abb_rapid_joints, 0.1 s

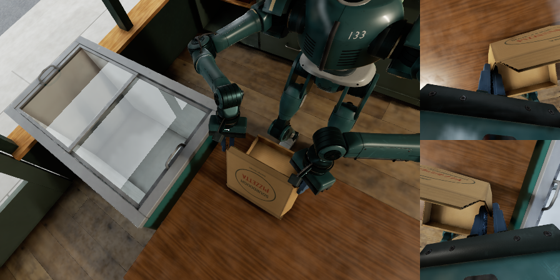R joints 88 30 -72 90 -106 94 27, 559 -123 1054, 33 5 -94, 47 -88 12, 13. L joints 97 33 -84 91 -99 87 29, 559 131 1052, 33 -5 -94, -46 -88 -11, 2. Torso joints 388. Base. Camera 772 148 1800, -24 -40 -88, -57 80 -20
T_ROB_R: MoveAbsJ [88.4,30.5,-71.9,90.2,-106.4,94.4,27.2], vmax, fine, tool0;
T_ROB_R: g_MoveTo 12.6;
T_ROB_L: MoveAbsJ [96.8,33.2,-84.1,90.8,-98.9,86.6,29.0], vmax, fine, tool0;
T_ROB_L: g_MoveTo 2.0;
Set_torso [387.6];
Set_base [0.0,0.0,0.0];

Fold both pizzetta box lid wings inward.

T_ROB_R: MoveAbsJ [88.6,30.4,-71.8,90.2,-106.2,94.6,27.4], vmax, fine, tool0;
T_ROB_R: g_MoveTo 36.0;
T_ROB_L: MoveAbsJ [96.8,33.3,-84.2,90.9,-99.1,86.5,29.2], vmax, fine, tool0;
T_ROB_L: g_MoveTo 0.0;
